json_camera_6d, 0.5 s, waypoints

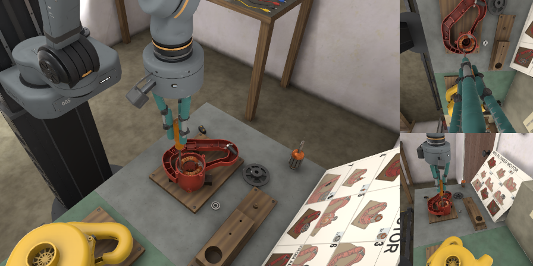R -45 1 630, -1 67 74, 100 -4 4, 18. Camera 670, 2 -68 -73
{"arm": {"position": [-0.045, 0.001, 0.630], "rotation": [-0.058, -0.741, 0.669, 0.998, -0.038, 0.044], "gripper": 0.018}}

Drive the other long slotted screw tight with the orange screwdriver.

{"arm": {"position": [-0.044, 0.001, 0.631], "rotation": [0.869, -0.359, 0.340, 0.495, 0.638, -0.590], "gripper": 0.010}}
